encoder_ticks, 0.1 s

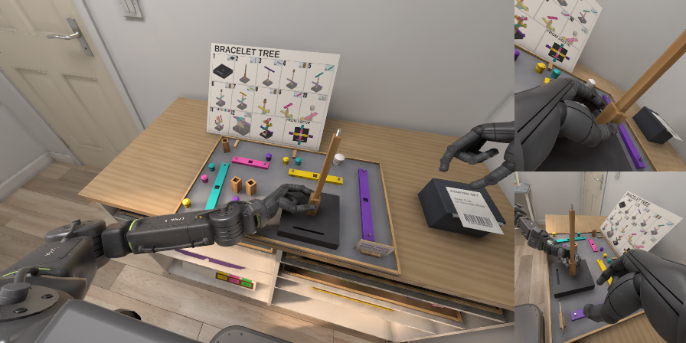R joints 124 72 -112 102 140 -71 -14, 431 -241 241, -38 32 -87, 65 76 0, 20, tips 13 17 104, 13 62 105, 5 37 62, -8 34 56, -18 32 50. L joints 31 44 -66 125 -17 -24 146, 433 -31 75, 7 -98 -16, -100 -7 -3, 16, tips 20 -26 104, 23 -54 106, 8 -54 105, -9 -36 47, -18 -35 43. Torso joints 625. Base. Camera 128 20 495, 65 17 -74, 26 -97 0
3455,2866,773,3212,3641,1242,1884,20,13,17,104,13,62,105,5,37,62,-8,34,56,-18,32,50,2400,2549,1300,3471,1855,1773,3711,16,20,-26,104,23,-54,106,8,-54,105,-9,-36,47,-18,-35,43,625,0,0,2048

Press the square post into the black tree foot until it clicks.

3457,2867,774,3213,3641,1241,1886,20,13,17,104,12,62,105,5,37,62,-9,34,55,-18,32,50,2414,2553,1293,3483,1873,1757,3704,1,18,-60,86,17,-34,97,5,-37,97,-9,-36,47,-18,-35,43,625,0,0,2048
